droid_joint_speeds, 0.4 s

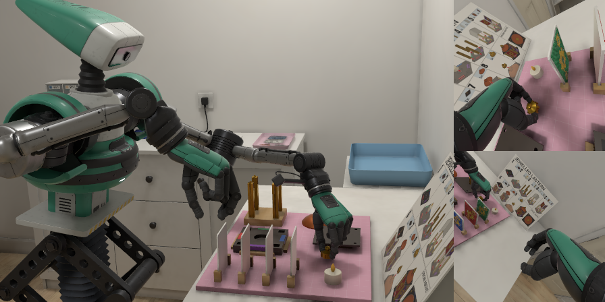R joints 80 95 -54 122 -88 68 -165, 440 -345 264, -1 0 -100, 97 26 0, 24, tips 15 27 124, 23 66 125, 6 66 125, -10 40 66, -22 39 60. L joints 65 21 -58 70 64 -59 -13, 616 20 37, -1 -1 -100, -63 77 0, 14, tips 15 -25 124, 15 -64 125, 7 -45 63, -10 -43 56, -22 -42 51. Torso joints 240. Base. Camera 700 -1192 585, -25 94 -24, 97 25 -4

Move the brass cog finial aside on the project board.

[0.00, 0.00, 0.00, 0.00, 0.00, 0.00, 0.00, 0.75, 0.000, 0.000, 0.000, 0.000, 0.000, 0.000, 0.000, 0.000, 0.000, 0.000, 0.000, 0.000, 0.000, 0.000, 0.000, -0.02, -0.02, -0.02, -0.04, -0.03, 0.03, -0.02, 1.00, 0.000, 0.000, 0.000, 0.000, 0.000, 0.000, 0.000, 0.000, 0.000, 0.000, 0.000, 0.000, 0.000, 0.000, 0.000, 0.000, 0.000, 0.000, 0.000]
